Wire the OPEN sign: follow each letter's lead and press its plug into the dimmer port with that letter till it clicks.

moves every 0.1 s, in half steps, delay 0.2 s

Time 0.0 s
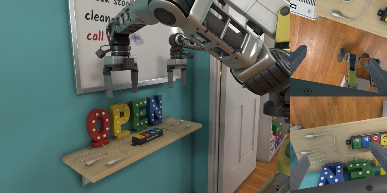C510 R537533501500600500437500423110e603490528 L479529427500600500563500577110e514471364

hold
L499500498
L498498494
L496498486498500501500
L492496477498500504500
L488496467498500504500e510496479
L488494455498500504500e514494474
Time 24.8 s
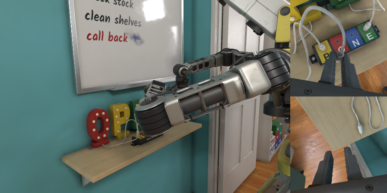C510 R555568534525592531440490580021e609501534 L499574482480579557597511520011e504537378

R490540551514488470500 L483518530535484495500
R481548552514488470500 L481524526524490497500
R476556548512490474500 L481528522511494498500
R475552539508494486500 L487518513
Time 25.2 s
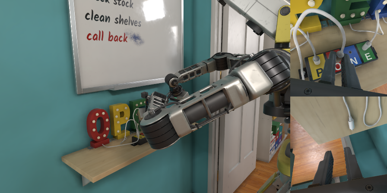C510 R553576545543580542432498573021e597508527 L496578488475566571595501532011e507545377

R478542528504496495500 L496508505
R486524516
L500500500
hold
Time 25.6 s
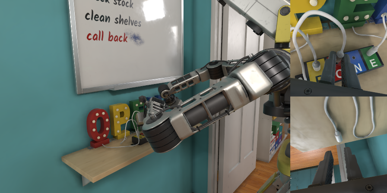C510 R549585551548575546430501571021e590517520 L494581490475565572594500533011e508546378

hold
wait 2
L502498499
hold
hold
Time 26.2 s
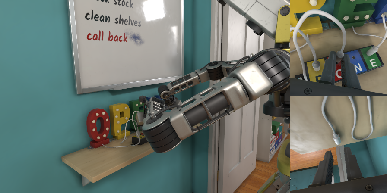C510 R549585552547575546430500571021e590517520 L494581490475565572594500533011e508546378

hold
R502514503 L500504500503500501500
R505526508 L500510500506500501500
R508534509 L500512500
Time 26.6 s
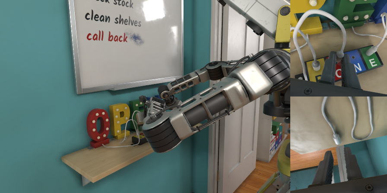C510 R549586552547575546430500571021e590517520 L494581490475564572594500533011e508546378

R507534507 L500512500e499498498
R505528504 L500512500
R504520502 L500514500
R501510502 L501520497497500499500
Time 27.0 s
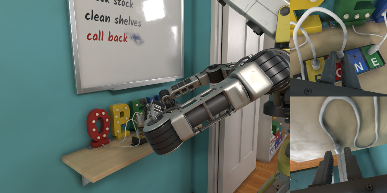C510 R551593554547575546430500571021e590521519 L494583490474563574594500533011e508547377

L502528496494500499500
L502536496492500495500
L500538496492500495500
hold
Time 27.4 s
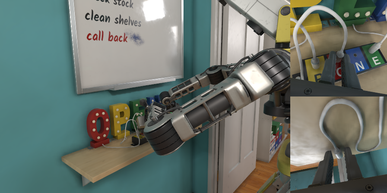C510 R551594554547575546430500571021e590522519 L494585490475563574595500533011e509547377

L500530496
hold
R498502501
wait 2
R497502502
R497504502
hold
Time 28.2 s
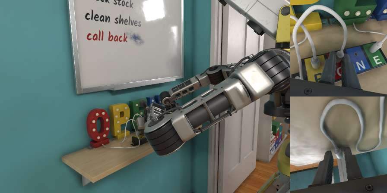C510 R551594554547575546430500571021e590522519 L494585490475563574595500532011e509548377

hold
L501524497500498500500
L499518498507498503500
L499512498509500504500
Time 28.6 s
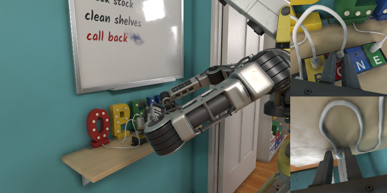C510 R551594554547575546430500571021e590523519 L494585490474561575595500533011e509548377

L500508500511500502500
L500512500506500501500
L499518498
L499526498494500499500
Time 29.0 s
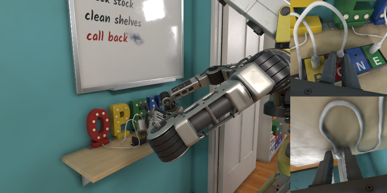C510 R551594554547575546430500571021e590523519 L494585490473554579595500533011e511551374

L501532497
hold
hold
L499520498493498497500
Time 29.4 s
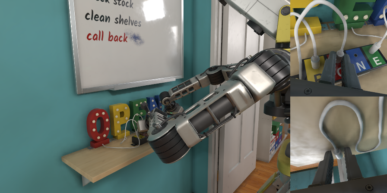C510 R551594554547575546430500571021e590523519 L494585490473553580595500532011e511551374

L499510498496498498500
L500502500
L500498500497500499500
L500496500
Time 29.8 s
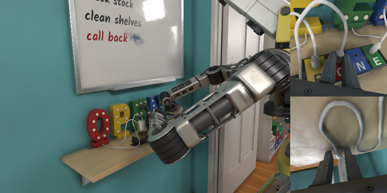C510 R551594554547575546430500571021e590523519 L494585490472554580595500533011e511551374

hold
hold
R499502503499500503479 L500496500501500502511
hold
R498502501500500500500
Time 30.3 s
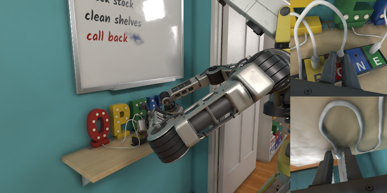C510 R551594554547575546430500571021e590522519 L494585490473555579595500533011e511551374

R500502500
R498494497499502503500 L502498489
R496480490497504507500 L508488471
R493468481497508514500 L510476449
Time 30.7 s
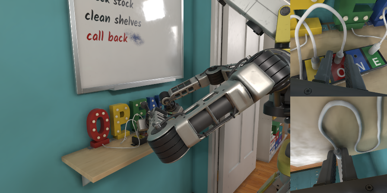C510 R550594554547575546430500572011e590522519 L494584490472554579595501533022e511551373

R488464467495512522500 L505466430
R483466454493516530500 L493462419
R479466445492516531500 L479460419
R476470437492516531500 L466462420
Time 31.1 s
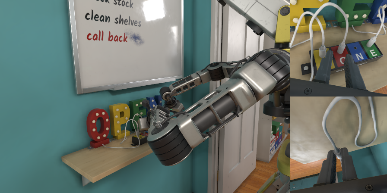C510 R548588549540582541435494576011e595515525 L495579478472554579594501533022e511544360

R473472432492516531500 L456466424
R470474427492518531500 L450468425
R466474424492518531500 L447468427
R464478425492516531500e507484503 L443470430
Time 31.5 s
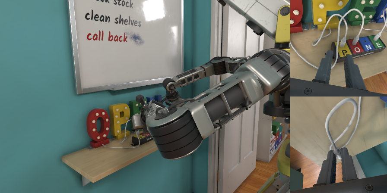C510 R543581535523592532448484584011e599510529 L488571461472554579595501533022e513531344

R464480425492516531500e503484501 L441472431
R463484427492518531500 L447474439
R459486429492518531500 L458480453
R458486434492516531500 L475488471
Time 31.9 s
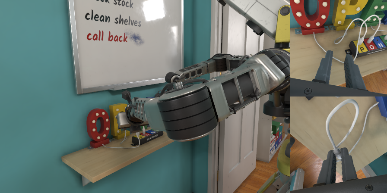C510 R536576519504597524463479591011e599507529 L476564445472554579594501533022e517520335

R460488438492516531500 L487496487
R460492445493516533500
R459494450493516533500
R460496456492516531500
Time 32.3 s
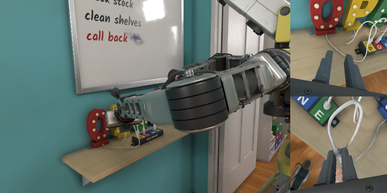C510 R527573505484597519480478595011e598507528 L471562440472554579595501533022e518518333

R460498464492516531500
R460500471492518531500
R462502477492518531500
R464504485493516533500 L500500500502500499500
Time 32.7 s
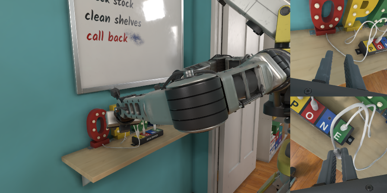C510 R518573496464592517497481598011e596510527 L471562440472554579595501533022e518518333

R466506491493516533500
R466510498493516533500 L500500500
R467512504492516531500
R469512508492516531500e504534500
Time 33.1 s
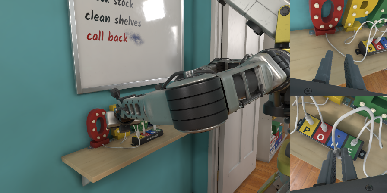C510 R510574493445582518513488598011e597516527 L471562440472554580595500533022e518518333

R471514511493518533500e507536500
R474520514496514527500
R477528520497508514500
R482524516
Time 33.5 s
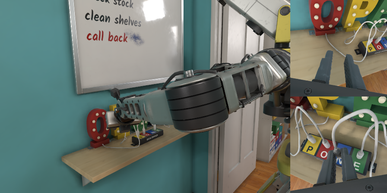C510 R504577495430568521527498596011e598524526 L471562440472554580595500533022e518518333

hold
hold
hold
hold
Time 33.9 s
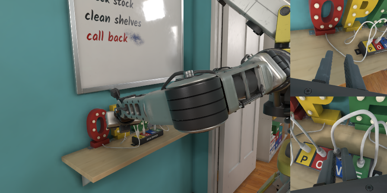C510 R501581497428566522529500596011e597526526 L471562440472554580595500533022e518518333

hold
R500498500
hold
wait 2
R502504499500500504500
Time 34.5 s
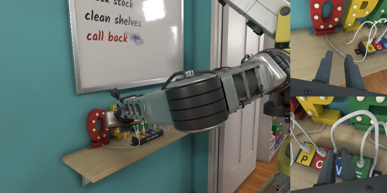C510 R501580497428566522529500596011e597526526 L471562440472554580595500533022e518518333

R503510498500500507500
R503514498
R500512500
R500514500
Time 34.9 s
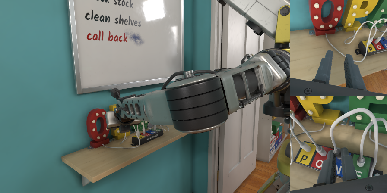C510 R501582497426564522529501596011e598528526 L471562440472554580595500533022e518518333

R500514500
R502520499499500498500
R502526499500500496500
R504532500498500494500
